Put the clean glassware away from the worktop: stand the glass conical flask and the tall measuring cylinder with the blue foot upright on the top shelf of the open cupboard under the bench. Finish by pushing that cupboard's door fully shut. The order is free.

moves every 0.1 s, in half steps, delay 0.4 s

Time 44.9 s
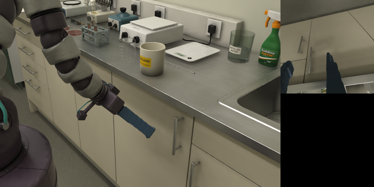C529 R494647469550577540438500578116e434532447

done
